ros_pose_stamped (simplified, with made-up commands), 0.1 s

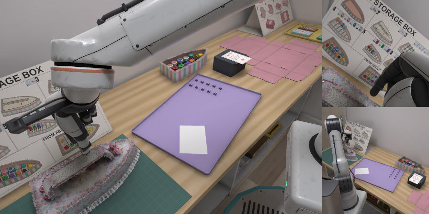R 689 296 164, 0 0 -100, 93 -37 0, 15, tips 22 40 177, 25 92 178, 5 62 106, -14 57 94, -30 56 85. Base. Camera 326 534 570, 36 -68 -64, -90 -42 -5
pose: {position: {x: 0.6885, y: 0.2956, z: 0.1636}, orientation: {x: 0.829, y: 0.559, z: 0.000, w: 0.002}}
gripper: {position: 0.0153}
thumb: {thumb_x: 0.0216, thumb_y: 0.0400, thumb_z: 0.1769}
index: {index_x: 0.0254, index_y: 0.0915, index_z: 0.1779}
middle: {middle_x: 0.0052, middle_y: 0.0618, middle_z: 0.1058}
ring: {ring_x: -0.0139, ring_y: 0.0570, ring_z: 0.0937}
little: {little_x: -0.0300, little_y: 0.0557, little_z: 0.0847}
base: {forward: 0.0000, left: 0.0000, turn_left: 0.000}

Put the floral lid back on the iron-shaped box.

pose: {position: {x: 0.6891, y: 0.3039, z: 0.1646}, orientation: {x: 0.830, y: 0.558, z: 0.002, w: 0.000}}
gripper: {position: 0.0159}
thumb: {thumb_x: 0.0217, thumb_y: 0.0401, thumb_z: 0.1769}
index: {index_x: 0.0252, index_y: 0.0926, index_z: 0.1779}
middle: {middle_x: 0.0043, middle_y: 0.0618, middle_z: 0.1058}
ring: {ring_x: -0.0137, ring_y: 0.0575, ring_z: 0.0929}
little: {little_x: -0.0302, little_y: 0.0557, little_z: 0.0844}
